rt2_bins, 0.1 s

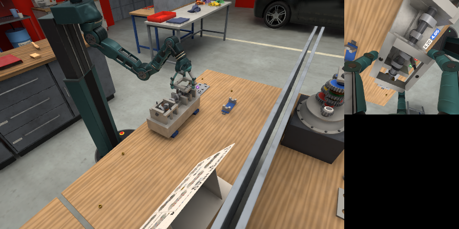R 597 -92 209, 0 0 -100, -88 48 0, 125, tips 0 -66 153, 63 36 153, -64 37 153. Base. Camera 690 -1065 799, -14 75 -65, 99 13 -6

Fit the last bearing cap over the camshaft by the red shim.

0 129 129 127 129 129 126 64 128 128 128 128 128 128 128 128 128 128 128 128
